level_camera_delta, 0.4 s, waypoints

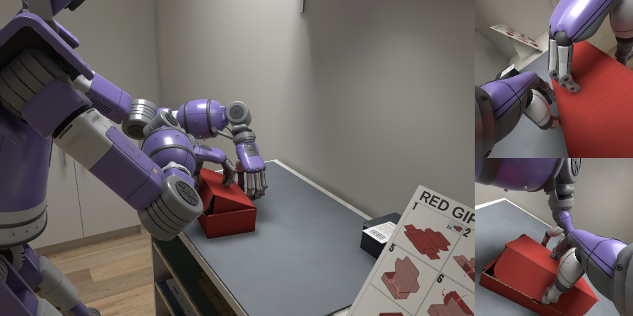R -47 486 1024, 18 98 7, 93 -19 32, 70, tips 8 -10 122, 22 73 126, 8 78 128, -12 72 120. L 36 526 1055, -4 100 -2, -44 0 90, 36, tips 14 -21 124, 21 -72 125, 4 -72 125, -12 -73 122. Base. Camera 1411, 1 37 93, 100 -2 0

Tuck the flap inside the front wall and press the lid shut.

R508510502498501504496t499498500i500498500m501494502r499505502 L500501500500500500501t502500501i501499501m500500500r500500500 B500500500
